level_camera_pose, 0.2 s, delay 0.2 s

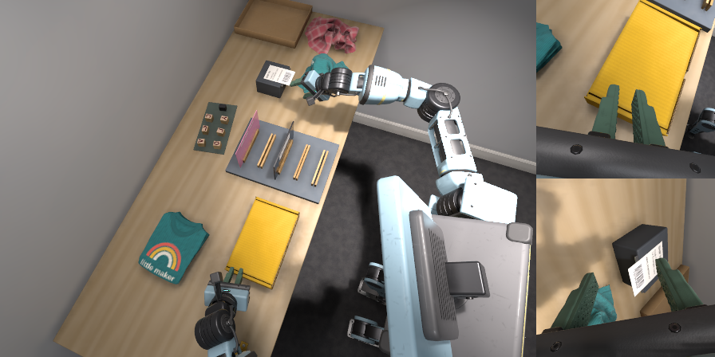R 69 979 784, -58 70 42, -67 -70 24, 65. L -143 946 112, 9 72 68, 99 -1 -13, 16. Base. Camera 1126, -5 92 39, 100 5 0
R517745446442570542433430524065 L464736278509572568599499487016 B500500500

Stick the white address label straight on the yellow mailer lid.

R515749464442567546435428524065
